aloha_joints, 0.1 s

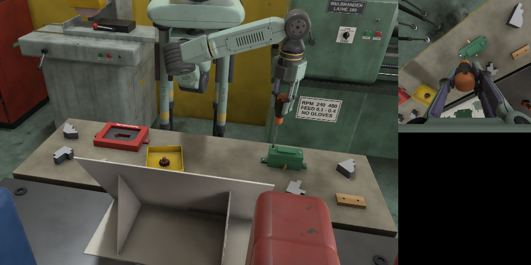R joints 15 121 -70 84 -59 110 -57, 614 273 1127, 0 0 -100, 69 72 0, 31. Torso joints 616. Base. Camera 1521 4 1594, -84 2 -54, 0 100 3
[0.268, 2.119, -1.229, 1.461, -1.023, 1.923, -0.987, 0.26, 0.616, 0.000, 0.000, 0.000]

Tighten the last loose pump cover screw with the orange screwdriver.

[0.281, 2.127, -1.239, 1.469, -1.012, 1.907, -0.455, 0.18, 0.615, 0.000, 0.000, 0.000]
